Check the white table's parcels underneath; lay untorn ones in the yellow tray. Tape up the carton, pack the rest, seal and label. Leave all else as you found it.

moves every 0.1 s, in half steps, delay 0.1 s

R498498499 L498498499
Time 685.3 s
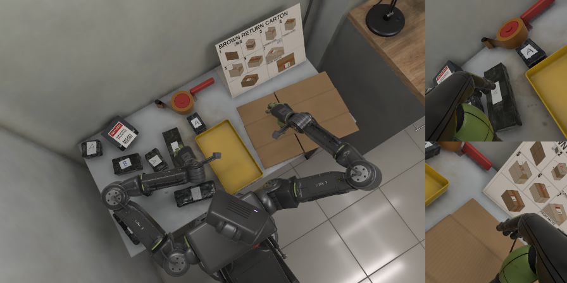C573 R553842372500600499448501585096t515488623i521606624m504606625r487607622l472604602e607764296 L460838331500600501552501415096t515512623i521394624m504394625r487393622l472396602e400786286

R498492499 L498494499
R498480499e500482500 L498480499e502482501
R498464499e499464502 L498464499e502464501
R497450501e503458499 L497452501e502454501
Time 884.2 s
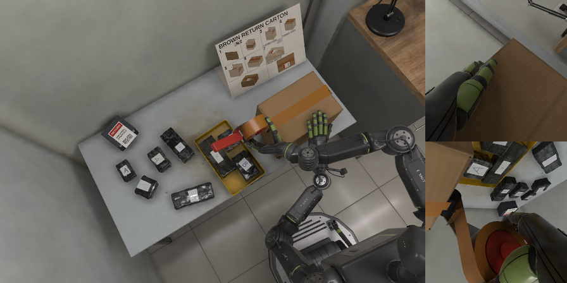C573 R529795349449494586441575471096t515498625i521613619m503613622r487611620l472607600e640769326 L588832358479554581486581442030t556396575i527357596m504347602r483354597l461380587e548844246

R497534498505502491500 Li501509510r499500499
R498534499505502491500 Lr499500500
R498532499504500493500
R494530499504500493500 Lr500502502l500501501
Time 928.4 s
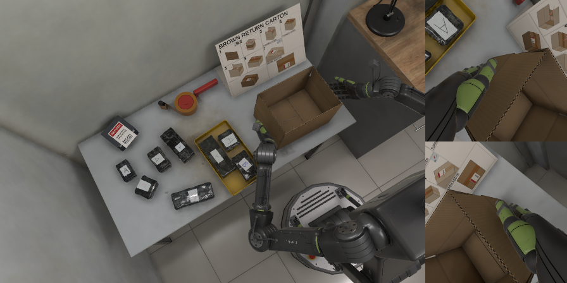C573 R606820388408532479509572568030t555604574i527644597m505653602r482645597l460623585e714806354 L551818359569532564562427470029t556396574i526359600m504347602r483358602l460377585e530807250

R505562464552502526500 L527562474552500526500e554540413
R505558464551502528500 L527560474552498526500e563540425
R506560466551502528500 L526558476552498526500
R505558468548500526500 L528556477549498524500
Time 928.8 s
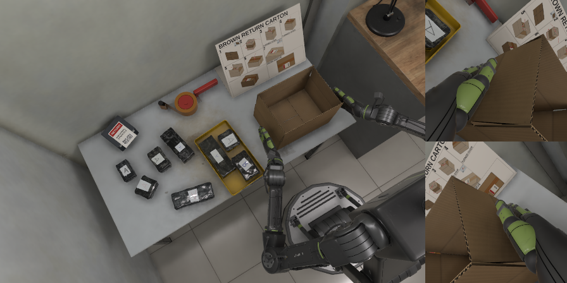C573 R607834381402518489497541591030t555604574i527644597m505653602r482645597l460623585e722818333 L556832354564519574574459447029t556396574i526359600m504347602r483358602l460377585e542816230

R500552468541500522500 L526548480543498521500
R492534474527502514500 L526530492527500514500
R483512481510502506500 L525510505511500504500
R479492488 L522492510
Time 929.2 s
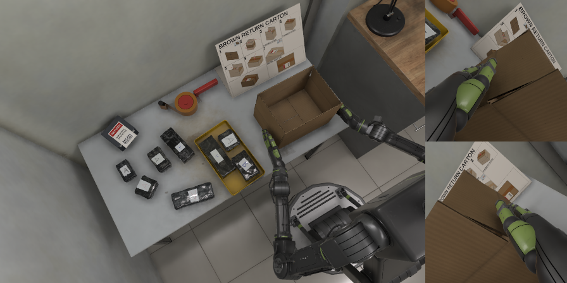C573 R606842375401508492494516599030t555604574i527644597m505653602r482645597l460623585e718827314 L562840351562508578578484439029t556396574i526359600m504347602r483358602l460377585e552822224

R480474495494500499500m500500501 L518472513495500497500
R483440506478500490500 L507440520478500490500i500499498r500498497
R485410514464500483500m500498502 L498412527465500481500i501499498r500498498
R483400520455498478500m500499501e496462616 L492400533454502475500i501499498r500498497e458490568
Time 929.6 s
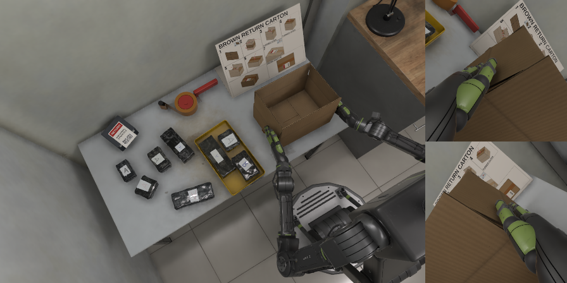C573 R602834376401512493496527596031t555604574i527645595m504655600r482646596l460624584e716828316 L563832355562513578578474443030t556396574i526357598m504346602r482356599l460377585e556824226

R480402526450496475500i500498502m500499501r500498503 L489404535451502473500e433476598
R480416530448496474500m501497503l500499501 L487418539449502472500i501499498r500499498e430464614
R479432532446494473500m501497504r501497503 L486434540449502472500i501499498r500499497
R478444533448494474500i500498502m501497504r501499502 L485446542449502472500i501499497
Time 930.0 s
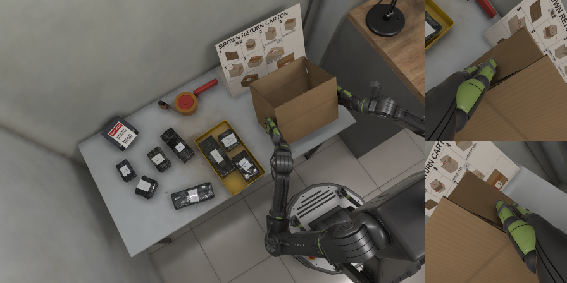C573 R599816382405527486505560580031t555604574i527644596m504655600r482646596l460623585e711819341 L560814362565527571569440460030t556396574i526357597m504346601r482355598l460377585e545821245

R477454535448496474500r501498502l500499501 L485458542449502472500i501500497m500501501r500499497
R476468537448496474500r500497503 L483472544449502472500
R477480540447496476500m500497504 L482484545449502472500m500502502r500499496
R476496541447496476500m500497503 L480498546450502470500i501502500r500500498
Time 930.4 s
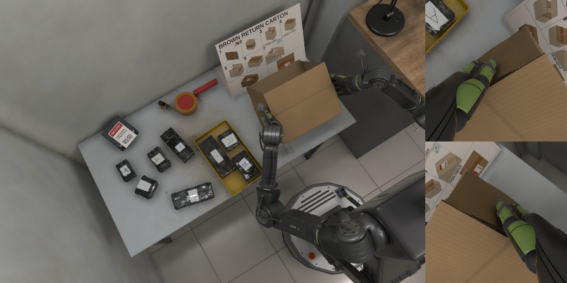C573 R595809391412538472520584551030t555604574i527643597m505654601r482645597l460622586e694807359 L555808372571538559554416489031t556396574i527356594m504345600r482354595l460377585e538809271

R474508540448496474500m500496503l500501500 L481510544450502470500i501500499m501503504r500502501
R476518532455498478500m500493506r500498503 L484520539456500476500i501500500r500500501
R479524527462498482500m500498502 L488528532463500480500m500504505r500498500
R482530522467498485500i500501500m500498500 L491532527469500482500i500501502r500501504
